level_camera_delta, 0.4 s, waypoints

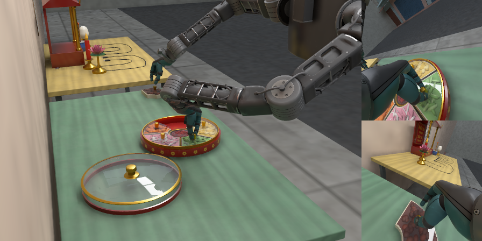R -149 571 1900, -31 94 -11, -46 -5 89, 18, tips 15 24 124, 16 70 125, 6 43 74, -10 40 66. L 28 594 1295, 0 100 -1, -46 -1 -89, 4, tips 14 -33 124, 16 -59 125, 7 -45 63, -10 -43 55. Base. Camera 648, -1 38 92, 100 3 0

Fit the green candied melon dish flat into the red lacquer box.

R505526499500500500490t500508500i500496500m500500500r500500500 L500487499500500500509t500507500i499493500m500500501r500501501 B499500500
